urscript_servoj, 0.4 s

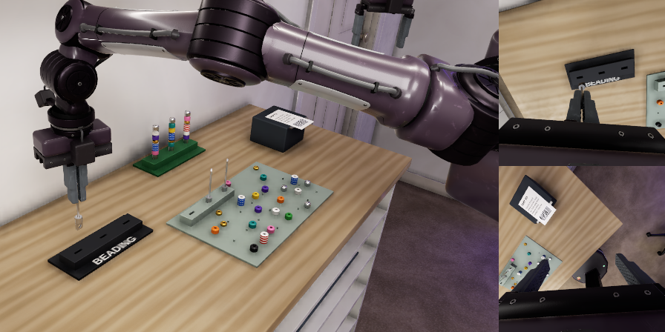R joints 139 23 -136 78 -80 47 155, 556 -229 1209, 0 0 -100, -43 -90 0, 110. L joints 114 53 -137 55 -76 27 90, 531 544 1021, -1 -1 -100, 2 -100 1, 3. Torso joints 789. Base. Camera -205 831 1509, 65 -59 -47, -62 -77 11
servoj([2.4176, 0.4090, -2.3769, 1.3557, -1.3905, 0.8170, 2.7124]) # right
rq_move(0) # right
servoj([1.9864, 0.9225, -2.3863, 0.9514, -1.3201, 0.4794, 1.5781]) # left
rq_move(248) # left
set_torso([0.789])
set_base([0.000, 0.000, 0.0000])

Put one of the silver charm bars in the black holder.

servoj([2.4183, 0.4099, -2.3769, 1.3573, -1.3909, 0.8167, 2.7124]) # right
servoj([1.9103, 0.9232, -2.3705, 0.9225, -1.2600, 0.4741, 1.5840]) # left
rq_move(255) # left
set_base([0.000, 0.000, 0.0005])
